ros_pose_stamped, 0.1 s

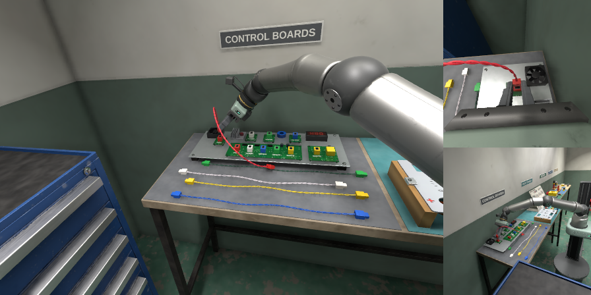R 612 -580 90, 71 -1 -71, 0 -100 1, 17. Base. Camera 384 162 438, 27 -83 -49, -96 -25 -10
pose: {position: {x: 0.6122, y: -0.5797, z: 0.0903}, orientation: {x: 0.924, y: 0.002, z: 0.382, w: 0.004}}
gripper: {position: 0.0168}
base: {forward: 0.0000, left: 0.0000, turn_left: 0.000}

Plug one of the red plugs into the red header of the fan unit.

pose: {position: {x: 0.6115, y: -0.5790, z: 0.0859}, orientation: {x: 0.924, y: 0.001, z: 0.382, w: 0.003}}
gripper: {position: 0.0003}
